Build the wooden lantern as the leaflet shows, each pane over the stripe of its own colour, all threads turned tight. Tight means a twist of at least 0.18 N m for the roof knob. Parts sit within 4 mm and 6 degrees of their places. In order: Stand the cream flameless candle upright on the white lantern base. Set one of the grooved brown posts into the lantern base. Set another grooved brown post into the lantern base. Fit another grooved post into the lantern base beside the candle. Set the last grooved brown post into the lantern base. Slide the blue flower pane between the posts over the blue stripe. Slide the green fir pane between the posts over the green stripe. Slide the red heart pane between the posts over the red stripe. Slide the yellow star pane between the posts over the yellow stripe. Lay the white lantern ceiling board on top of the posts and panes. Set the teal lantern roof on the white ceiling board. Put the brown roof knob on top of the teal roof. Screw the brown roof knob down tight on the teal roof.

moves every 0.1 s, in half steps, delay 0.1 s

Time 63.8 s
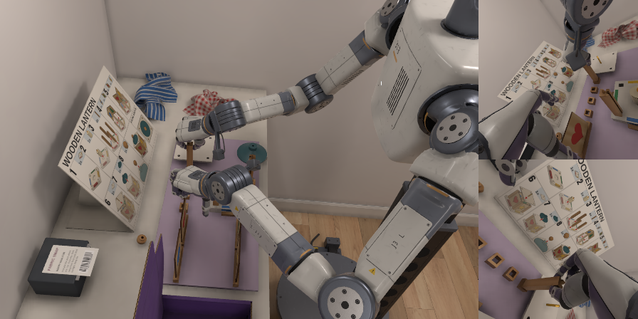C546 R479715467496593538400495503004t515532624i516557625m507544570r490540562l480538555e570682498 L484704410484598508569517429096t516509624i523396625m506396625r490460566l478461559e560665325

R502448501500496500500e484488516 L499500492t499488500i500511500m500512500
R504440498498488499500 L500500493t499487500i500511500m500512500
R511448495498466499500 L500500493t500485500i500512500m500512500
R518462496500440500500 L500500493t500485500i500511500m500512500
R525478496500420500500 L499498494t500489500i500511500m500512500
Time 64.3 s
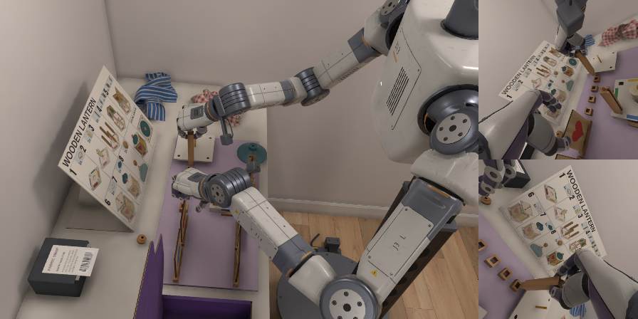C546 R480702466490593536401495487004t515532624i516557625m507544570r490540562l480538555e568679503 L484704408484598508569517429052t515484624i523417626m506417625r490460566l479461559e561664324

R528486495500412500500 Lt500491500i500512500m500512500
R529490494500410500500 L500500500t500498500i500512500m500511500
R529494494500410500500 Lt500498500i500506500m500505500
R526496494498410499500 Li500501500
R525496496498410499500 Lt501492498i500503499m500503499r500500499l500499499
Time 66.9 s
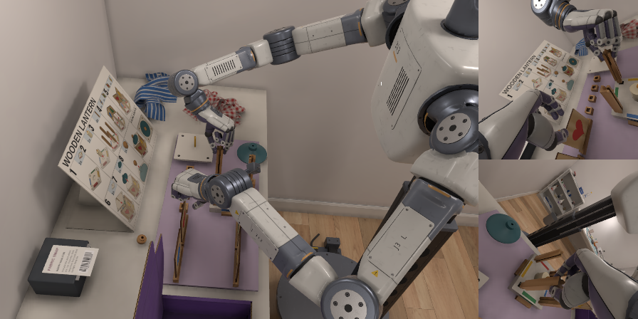C546 R502707457504593463600494496004t515532624i516558625m507544570r490540562l480538555e543651512 L484704408484598508569517429024t515473624i523433625m506434625r490460566l479461560e561664324

R501510498501508498500
R501510498
R500510500
R500510500
R500512500
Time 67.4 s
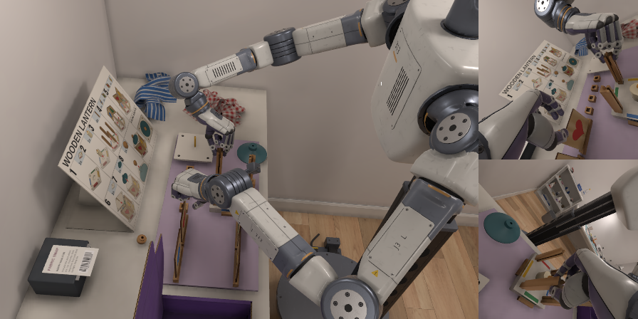C546 R502710457503593463599493492004t515532624i516558625m507544570r490540562l480538555e543652512 L484704408484598508569517429024t515473624i523433625m506434625r490460566l479461560e561664324

R500512500
R500512500
R500510500
R500510500
R500510500
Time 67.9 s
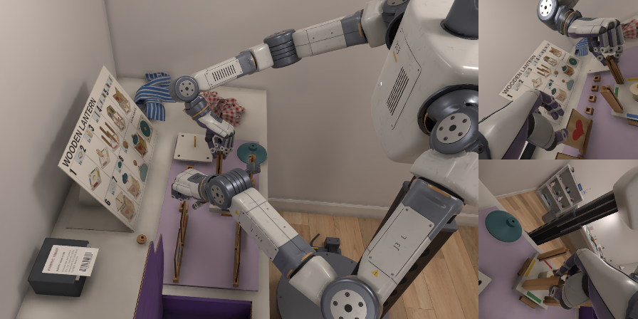C546 R502712457503593463599493492004t515532624i516558625m507544570r490540562l480538555e543653511 L484704408484598508569517429024t515473624i523433625m506434625r490460566l479461560e561664324

R500510500
R500506500
R500500500
hold
hold
hold
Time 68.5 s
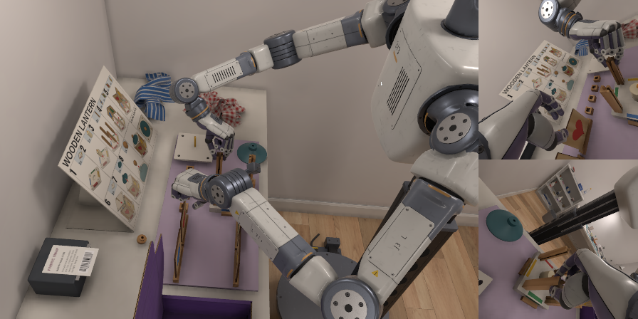C546 R502714457503593463599493492004t515532624i516558625m507544570r490540562l480538555e543653511 L484704408484598508569517429024t515473624i523433625m506434625r490460566l479461560e561664324

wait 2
Rt504527489i505474488l500499500 L498502489496490502500
Rt502512496i502488495l500499500 L493502475492476501500
R500500500t500499500i501500500l500501500 L490504459484458501500
Rt500497500i500502500l500501500 L485506445479442502500
Rt500496500i499504500 L479510433473432500500
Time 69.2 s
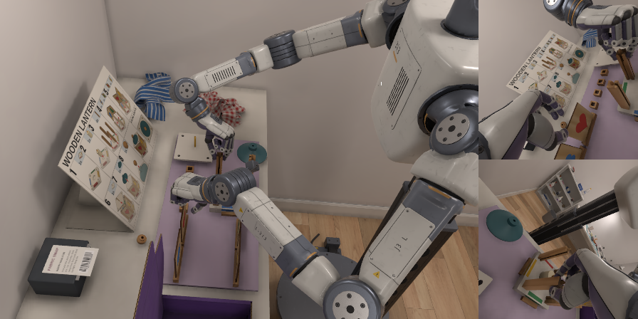C546 R502713457503593463599493492006t515531624i516559625m507544570r490540562l479538555e544653511 L483705403483598500579514440024t515473624i523433625m506434625r490460566l479461560e563666325

R500496500t500492500i499511500m500500502r500500502l500500502 L477516429472428497500
R500480500i499511500 L479528436475434497500
R499460502500502500500t500497501i499507500m500500502r500500502 L483542448479446495500
R499444502501504498500m500500502r500500502l501500502 L490548469486468495500
R498438503502510497500r500500502e494472525 L497546488
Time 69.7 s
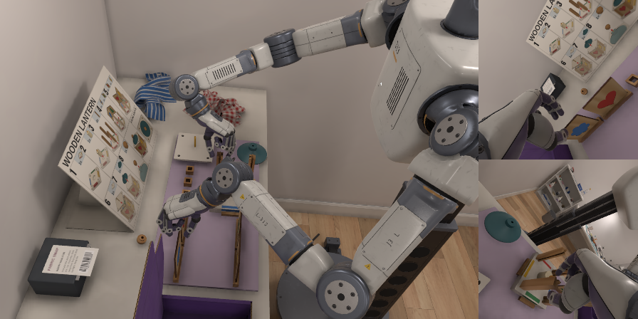C546 R502710457503593463599493492020t515522624i515570625m507544572r490540564l479538557e544652512 L478710386493596473599505489024t515473624i523433625m506434625r490460566l479461560e563673335

R496452512506532492500m500500502e500472537 L501542498497496500500
R493474524510556485500l500500501e515484548 L500536500
R490496535512572479500 L502522501
R489506539510580475500l500501501
R488512538506582475500
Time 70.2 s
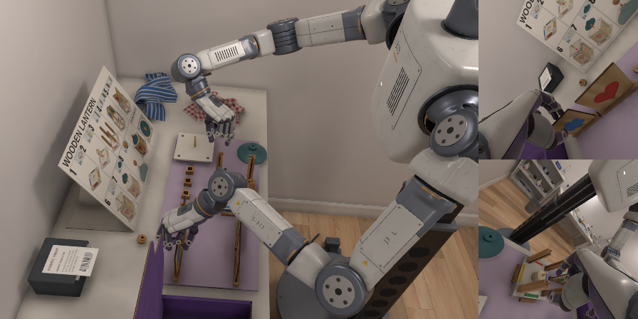C546 R501700461500595469590487458019t515523625i515571625m507544574r490540566l479538559e546648521 L478720384495595469600503495024t515473624i523433625m506434625r490460566l479461560e563675338

R488514538501582474500
R488516538497582473500
R489520539494582474500
R491522540490580476500
R490520542488580479500
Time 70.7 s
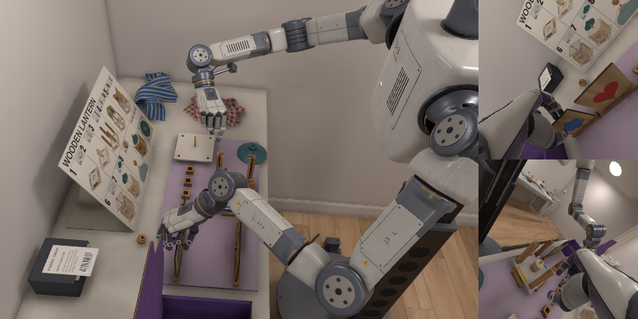C546 R497704471501595470535472411019t515523625i515571625m507544574r490540566l479539559e559653534 L478720384495595469600504495024t515473624i523433625m506434625r490460566l479461560e564675338

R491520540484578481500
R492518536483572486500
R493514527485556490500
R496508517489538495500
R497506508494520498500 L498502499
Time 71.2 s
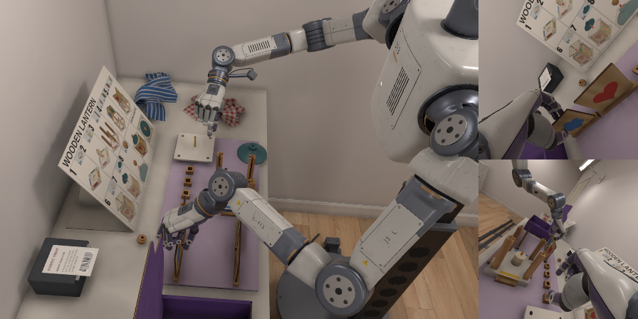C546 R495708480494591460471460413019t515523625i515571625m507544574r490540566l479539559e577657543 L478719384495595469600504495024t515473624i523433625m506434625r490460566l479461560e564675338

hold
R499500502
hold
hold
Lt500495500i500504500m500504500
hold
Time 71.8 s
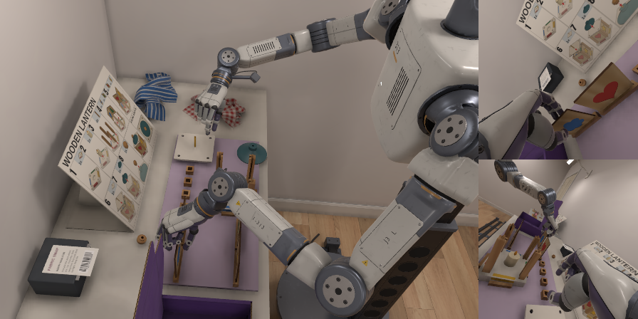C546 R494709481491590458463458417019t515523625i515571625m507544574r490540566l479539559e580658544 L478720384495595469600504495024t515473624i523433625m506434625r490460566l479461560e564675338

L498500499t500495500i500504500m500505500
Lt500496500i500504500m500505500
Lt500496500i500504500m500505500
Lt500496500i500504500m500505500
Lt500496500i500505500m500505500
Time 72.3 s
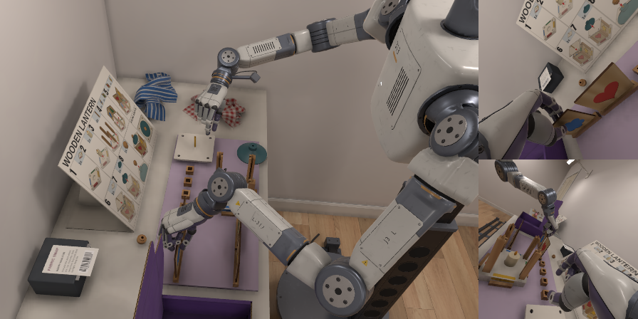C546 R494709481491590458463458417019t515523625i515571625m507544574r490540566l479539559e580658544 L478720384495595469600504495009t515465624i523440625m506442625r490460566l479461560e563675338

Lt500496500i500505500m500505500
Lt500496500i500505500m500505500
Lt499500500i500505500m499500500
L500502500t500493498i500502499m499503498r500500499
Lt502481492i498507496m499509495r500500497l500500498
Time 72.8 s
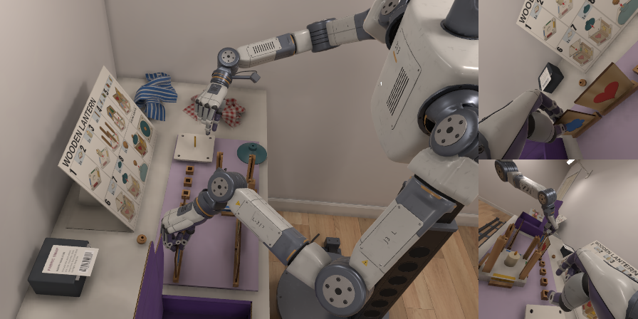C546 R494709481491590458463458417019t515523625i515571625m507544574r490540566l479539559e580658544 L478720384495595469600504495002t515463625i524447626m506446626r490460566l479461560e563675338

Lt504470486i497512494m499514493
L500500500t504469484i497514493m499515491r500500497l500500497
Lt504471485r500500497
Ll501501497
Lm498516491
